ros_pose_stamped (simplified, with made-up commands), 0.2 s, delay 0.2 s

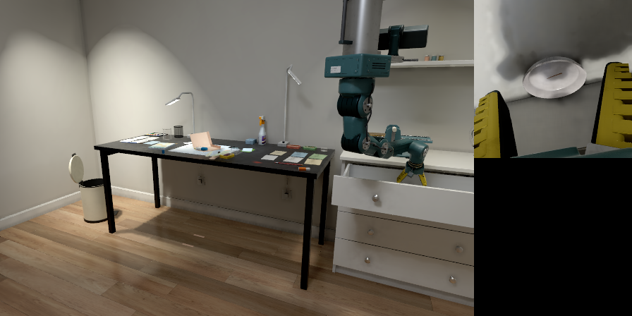R 567 61 696, 37 27 -89, -59 81 0, 92. Base. Camera -985 -842 1219, 46 85 -24, 88 -47 0
pose: {position: {x: 0.5667, y: 0.0610, z: 0.6964}, orientation: {x: -0.304, y: 0.924, z: 0.073, w: 0.222}}
gripper: {position: 0.0918}
base: {forward: 0.0000, left: 0.0000, turn_left: 0.000}

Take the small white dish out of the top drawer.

pose: {position: {x: 0.5851, y: 0.0743, z: 0.6667}, orientation: {x: -0.303, y: 0.922, z: 0.074, w: 0.230}}
